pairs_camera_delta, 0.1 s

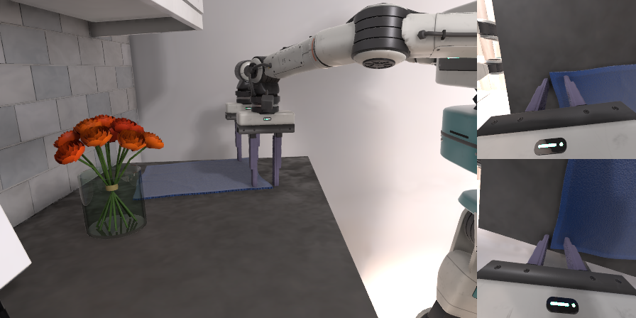R 28 -8 1178, 2 97 22, -99 5 -13, 40. L 64 52 914, 1 97 22, -99 4 -13, 40. Camera 276, -6 -97 -23

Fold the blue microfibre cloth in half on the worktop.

R: position x=+0 y=+4 z=+1 rotation rx=+0.0 ry=+0.6 rz=-0.4 grip=+1 | L: position x=+0 y=+4 z=+1 rotation rx=+0.0 ry=+0.1 rz=-0.4 grip=+1
